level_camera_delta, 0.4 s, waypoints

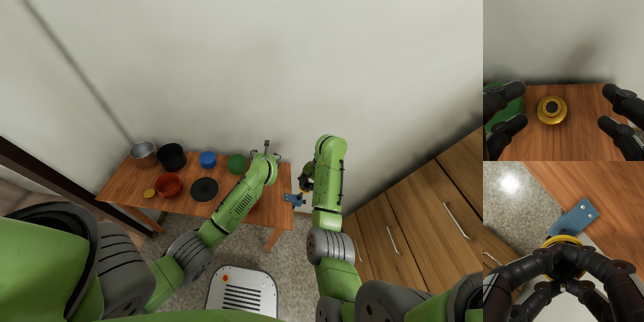R 298 647 369, 0 100 0, -64 0 77, 0, tips 19 -4 145, 18 2 145, -18 4 146, -18 -2 145. L 109 579 482, 17 62 77, 98 0 -21, 73, tips 18 45 147, 18 -45 147, -18 -45 146, -18 44 146. Base. Head 9 52. Camera 1593, 0 78 62, 100 0 0

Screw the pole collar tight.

R500500500500602500500t499515492i500480488m500477487r500520488 L500500500500500500501t500500500i500500500m500500500r500500500 B500500500 E500500
